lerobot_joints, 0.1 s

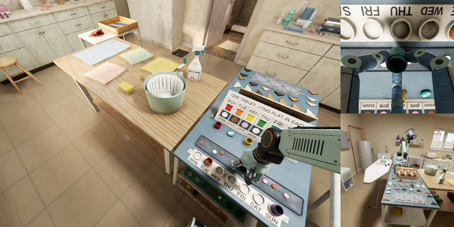R joints -16 14 122 -4 34 -39, 361 109 78, 0 1 -100, 53 85 1, 28, tips 0 -23 145, 19 12 145, -18 10 144. Torso joints 202. Base. Camera 38 256 665, 51 38 -77, 60 -80 0
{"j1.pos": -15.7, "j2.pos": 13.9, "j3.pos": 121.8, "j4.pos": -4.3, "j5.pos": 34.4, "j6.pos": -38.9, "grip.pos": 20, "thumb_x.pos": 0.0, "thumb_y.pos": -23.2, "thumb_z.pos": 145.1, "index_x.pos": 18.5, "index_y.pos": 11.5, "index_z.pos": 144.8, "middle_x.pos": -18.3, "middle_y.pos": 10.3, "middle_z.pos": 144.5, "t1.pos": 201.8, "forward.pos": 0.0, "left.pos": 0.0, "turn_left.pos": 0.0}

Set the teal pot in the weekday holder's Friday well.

{"j1.pos": -11.3, "j2.pos": 11.0, "j3.pos": 128.6, "j4.pos": -3.9, "j5.pos": 30.7, "j6.pos": -43.4, "grip.pos": 9, "thumb_x.pos": 0.0, "thumb_y.pos": 4.0, "thumb_z.pos": 130.1, "index_x.pos": -12.7, "index_y.pos": -7.7, "index_z.pos": 122.1, "middle_x.pos": 12.6, "middle_y.pos": -6.9, "middle_z.pos": 122.5, "t1.pos": 201.8, "forward.pos": -0.1, "left.pos": 0.0, "turn_left.pos": 0.0}
